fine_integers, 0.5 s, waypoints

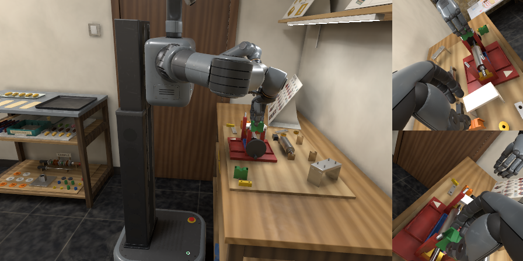R 399 -56 937, -2 2 -100, -5 100 2, 18, tips 17 28 123, 25 63 125, 6 63 124, -14 62 121. L 435 269 986, 0 0 -100, -27 96 0, 30, tips 17 -23 123, 26 -70 125, 6 -70 125, -15 -70 121. Base. Camera 200 -1069 1283, -4 93 -37, 100 6 4
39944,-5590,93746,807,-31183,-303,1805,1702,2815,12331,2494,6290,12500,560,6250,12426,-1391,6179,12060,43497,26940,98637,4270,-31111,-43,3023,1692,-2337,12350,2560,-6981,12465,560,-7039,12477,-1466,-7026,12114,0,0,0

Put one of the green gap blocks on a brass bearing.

39990,-5557,88148,792,-31207,-313,318,1803,4306,11932,2400,5343,12157,560,5802,12257,-1391,6034,12026,43504,26966,98653,4268,-31111,-38,3037,1699,-2383,12353,2530,-6956,12462,560,-7044,12474,-1418,-6989,12107,3,1,2
